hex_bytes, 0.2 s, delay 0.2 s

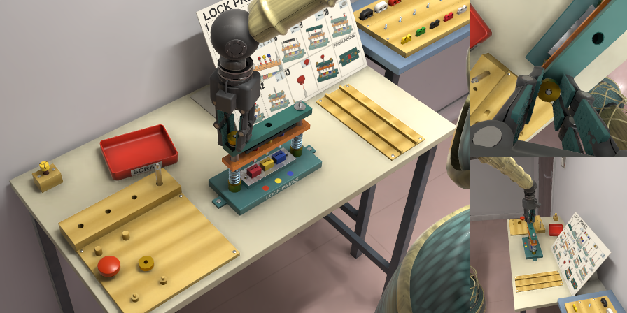R 1 941 994, 0 100 -2, 90 0 -44, 25. Base. Camera 1117, 0 71 70, 100 0 0

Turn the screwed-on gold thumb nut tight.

8047FB7F47FC800907D44800800800
